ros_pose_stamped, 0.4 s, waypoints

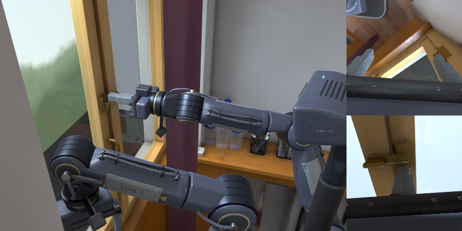R 480 291 1473, 70 71 0, -71 70 0, 0. L 173 462 1312, 0 0 -100, 0 100 0, 110. Camera -311 512 1904, 76 -39 -52, -46 -89 0
right_pose: {position: {x: 0.4799, y: 0.2913, z: 1.4729}, orientation: {x: -0.274, y: 0.654, z: 0.273, w: 0.651}}
right_gripper: {position: 0.0000}
left_pose: {position: {x: 0.1730, y: 0.4618, z: 1.3118}, orientation: {x: 0.000, y: -1.000, z: 0.000, w: 0.001}}
left_gripper: {position: 0.1100}

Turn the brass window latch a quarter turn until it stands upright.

right_pose: {position: {x: 0.4907, y: 0.3016, z: 1.4682}, orientation: {x: -0.275, y: 0.654, z: 0.271, w: 0.651}}
right_gripper: {position: 0.0002}
left_pose: {position: {x: 0.1724, y: 0.4613, z: 1.3120}, orientation: {x: 0.000, y: -1.000, z: 0.000, w: 0.000}}
